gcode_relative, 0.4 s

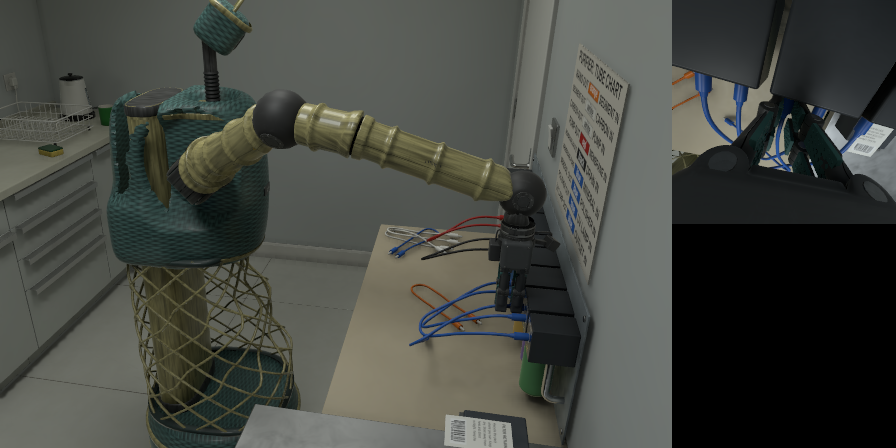R 862 -602 1046, 1 -1 -100, -4 -100 1, 13. Base. Camera 676 -1684 1688, -14 90 -41, 99 15 0

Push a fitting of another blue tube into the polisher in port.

G91 G1 X1.5 Y0.4 Z1.0 A-0.2 B0.1 C-0.3 S0.0
